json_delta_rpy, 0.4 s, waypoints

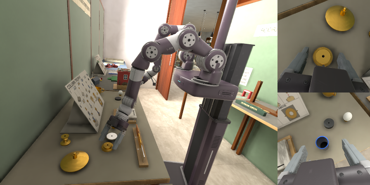R 412 -226 159, 65 -7 -75, -10 -99 0, 94. L 503 329 30, 34 56 -76, 85 -52 0, 78. Base. Camera 390 859 484, -1 -94 -33, -99 -3 11

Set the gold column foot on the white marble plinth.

{"right": {"position": {"x": 0.4, "y": 0.3, "z": -0.1}}, "left": {"position": {"x": 3.5, "y": 5.4, "z": -9.4}, "rotation": {"roll": -0.1, "pitch": -0.3, "yaw": 0.3}}, "base": {"forward": -0.2, "left": 0.5, "turn_left": 0.0}}
